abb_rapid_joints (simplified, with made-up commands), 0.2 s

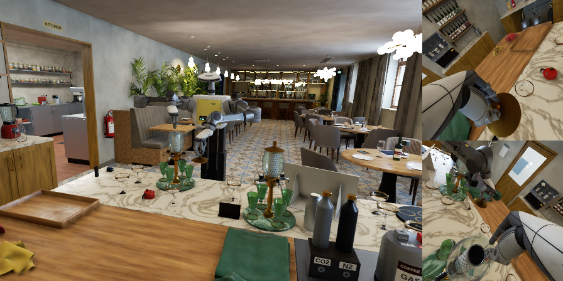R joints 74 64 -61 134 62 -73 60, 578 -117 430, 3 0 -100, 87 49 2, 4, tips 16 36 134, 17 65 135, 7 47 80, -11 43 72. L joints 75 45 -72 83 65 -53 34, 811 141 321, 1 0 -100, -91 42 -1, 14, tips 16 -33 134, 26 -62 135, 7 -65 135, -11 -47 60. Torso joints 863. Base. Camera 2182 565 702, -95 -25 -21, -26 97 3
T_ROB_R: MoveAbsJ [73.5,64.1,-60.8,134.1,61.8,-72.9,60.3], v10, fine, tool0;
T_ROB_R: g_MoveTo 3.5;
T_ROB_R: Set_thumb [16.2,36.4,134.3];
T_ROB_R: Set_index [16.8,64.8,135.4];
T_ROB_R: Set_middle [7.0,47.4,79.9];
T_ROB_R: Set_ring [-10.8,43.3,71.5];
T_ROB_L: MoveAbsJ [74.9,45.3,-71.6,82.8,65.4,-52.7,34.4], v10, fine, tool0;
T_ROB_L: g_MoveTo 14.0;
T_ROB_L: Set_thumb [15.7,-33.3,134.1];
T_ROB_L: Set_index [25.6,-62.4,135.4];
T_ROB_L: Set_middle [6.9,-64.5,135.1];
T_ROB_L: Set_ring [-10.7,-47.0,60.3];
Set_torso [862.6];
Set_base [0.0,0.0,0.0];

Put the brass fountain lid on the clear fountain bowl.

T_ROB_R: MoveAbsJ [73.6,66.8,-59.4,133.9,64.6,-71.8,57.9], v150, fine, tool0;
T_ROB_R: g_MoveTo 3.2;
T_ROB_R: Set_thumb [15.7,36.2,134.2];
T_ROB_R: Set_index [16.7,64.6,135.4];
T_ROB_R: Set_middle [6.9,47.1,79.2];
T_ROB_R: Set_ring [-10.8,43.8,71.5];
T_ROB_L: MoveAbsJ [77.7,46.8,-70.0,88.8,66.2,-57.4,37.6], v300, fine, tool0;
T_ROB_L: g_MoveTo 0.0;
T_ROB_L: Set_thumb [14.7,-47.3,130.1];
T_ROB_L: Set_index [24.0,-53.0,131.8];
T_ROB_L: Set_middle [6.6,-60.6,133.4];
T_ROB_L: Set_ring [-10.7,-46.4,60.4];
